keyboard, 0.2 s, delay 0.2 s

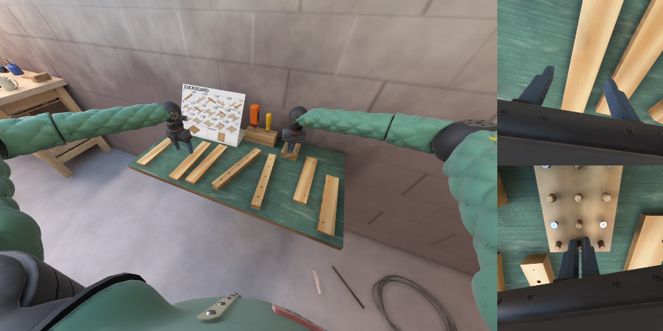R 229 597 694, 0 100 0, 98 0 -19, 6. L -333 559 658, 0 100 0, 92 0 -38, 73. Base. Head 11 45. Camera 648, 0 72 70, 100 0 0

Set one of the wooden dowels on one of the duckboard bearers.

R> a4 s9 x6
